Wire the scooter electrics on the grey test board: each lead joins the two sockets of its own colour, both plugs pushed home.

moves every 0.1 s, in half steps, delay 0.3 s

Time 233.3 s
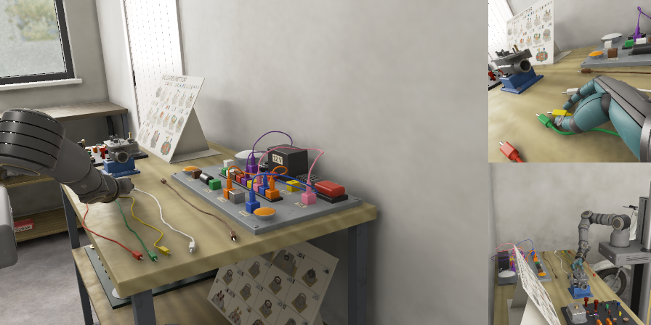C515 R411593533448550569580500560005t514526604i513552606m505536562e420533416

Rt499502499i500496498
Rt499507498i501491497m500500499
Rt500512495i502487494m500500497
Rt500514495i502486494
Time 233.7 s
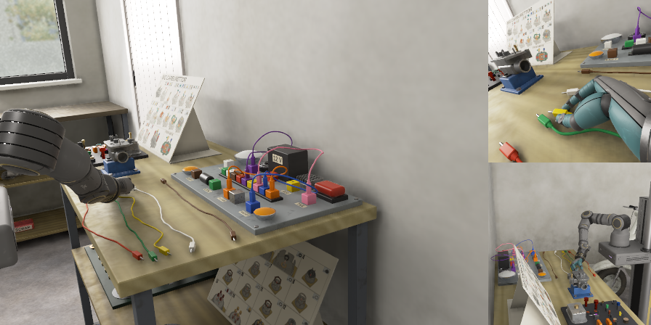C515 R411593533448550569580500560001t514528605i514548607m505536562e420533416

Rt500514495i502486494m500500497
Rm500500497
hold
hold
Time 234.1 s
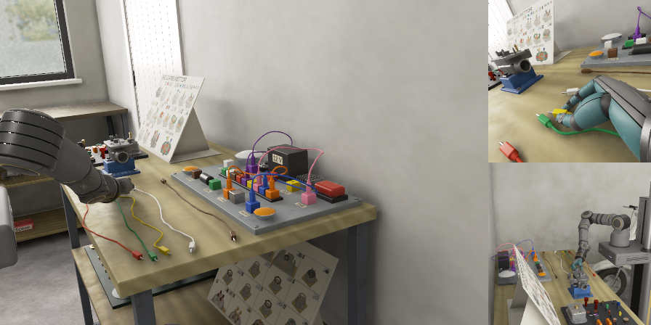C515 R411593533448550569580500560000t514529604i513547605m505536559e420533416

R500496500m500500497
R500490500
R502474499t500512496i502488496
R506458498497498497500t500508498i501492498m500500498
R516436497487498488500t500506498i501494498m500501498
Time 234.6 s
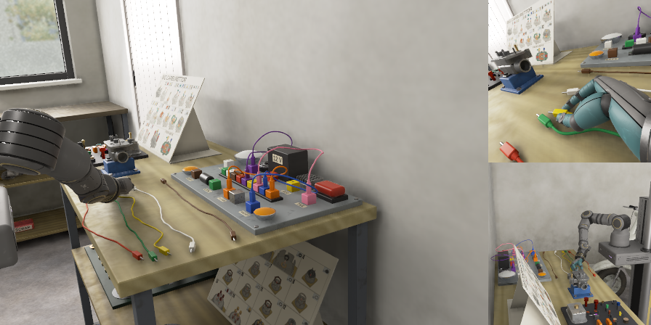C515 R411592533448550569580500560000t513529604i513547605m505537556e420532416

R524420496478496478500i501493498m500501499
R536412494471494472500t501506498
R546414492470492468500m500500501
R558422490470494468500
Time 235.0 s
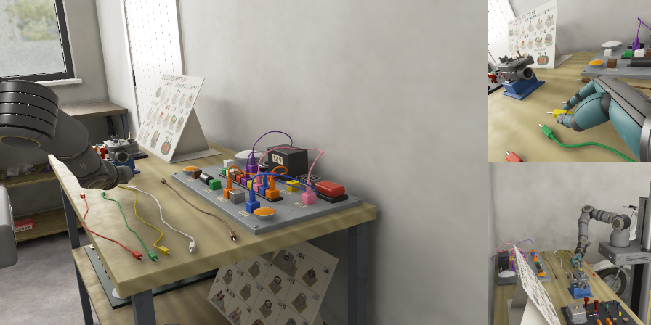C515 R414582532451558565579499561001t513529604i513547606m505537554e418514419

R568430489468494469500
R576440486468494469500
R579446485468494469500
R583456484470494468500
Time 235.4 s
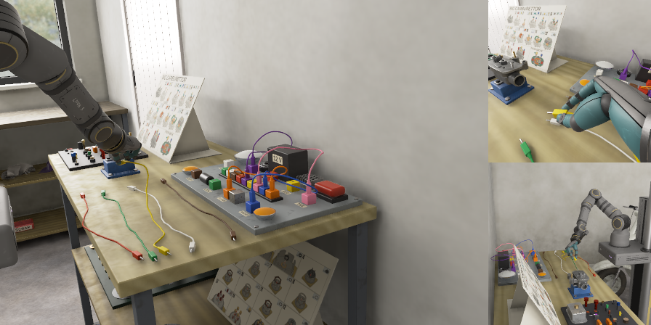C515 R424568530463579549576496565001t513529604i513547606m505537554e406488427

R586462485470494468500
R590468484468494469500t501508498i501492497
R590472484468494469500t501509497i502490496m500500499
R589478482470494468500t501511497i502489496
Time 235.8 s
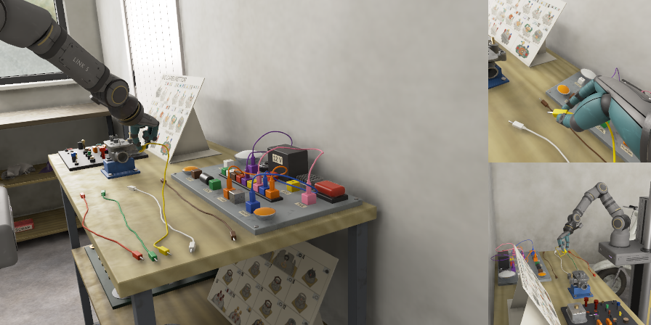C515 R440559527479593530572494569001t513529604i513547606m505537555e398480434

R585484483471496470500t501512496i502488495
R575490484474496475500t502514496i502487495m500500499
R562492489478496480500t502514495
R544496491486498484500
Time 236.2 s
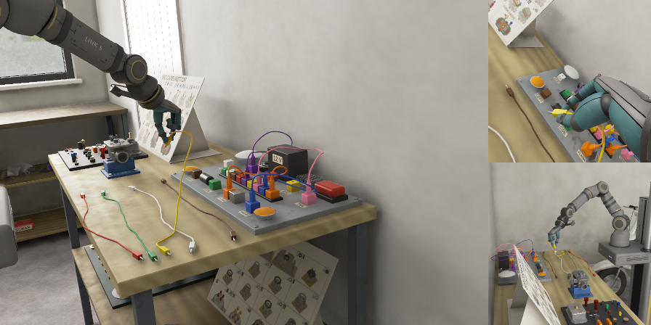C515 R457555523498599510568494573001t513529604i514547606m505537554e397479442

R528498495492498490500i502486494
R513500495496500495500t501511496i502488495
Rt500507498i501492497
Rt500506499i501494498
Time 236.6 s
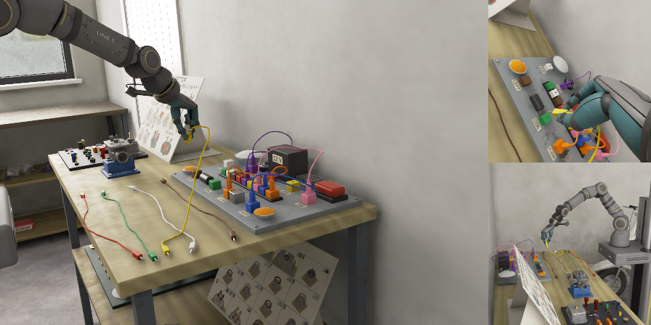C515 R467554522508600500566495575000t514530604i513547606m505537553e399480446

Rm500500501
Rt501507498
B504500500
B515499500
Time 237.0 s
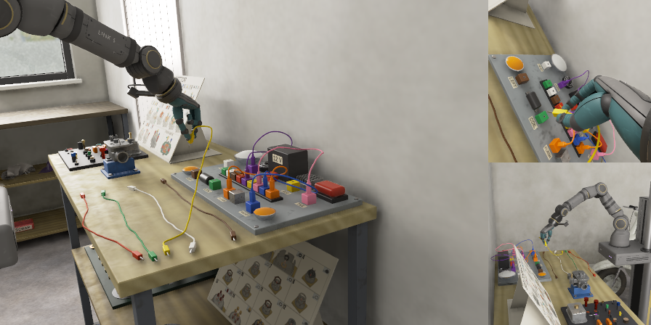C515 R467554521509600499566495575001t513528605i513547606m505537553e399480446

B529499500
B537498500
B533499500
B519499500
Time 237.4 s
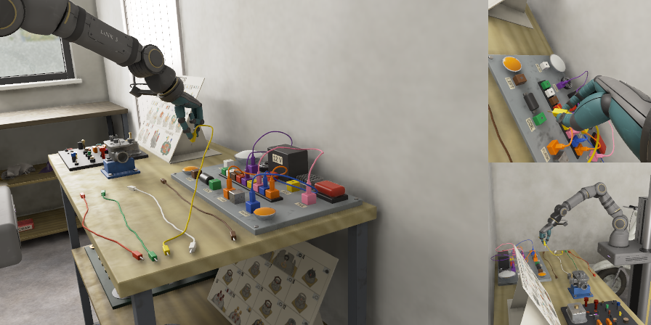C515 R472554523509600499566494575001t514529604i513547606m505538554e404480449

hold
hold
hold
hold
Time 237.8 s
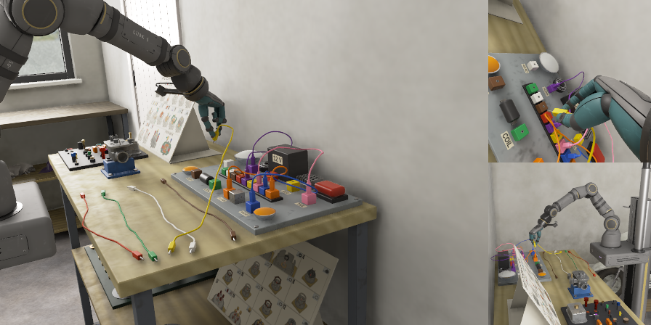C515 R482555528509600499566495575001t514529604i513547606m505538554e412480453

hold
hold
R508502497497500497500
R520504495494498494500
